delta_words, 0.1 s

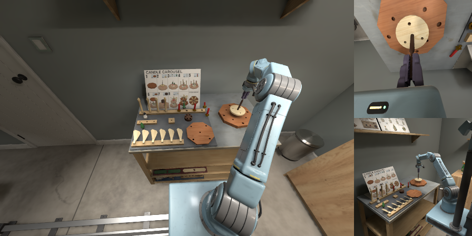R 445 479 636, 0 100 -1, -98 0 -17, 5. Base. Camera 661, 0 73 68, 100 0 0

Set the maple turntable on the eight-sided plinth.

R down 1 ccw 1 close 4 B500500500
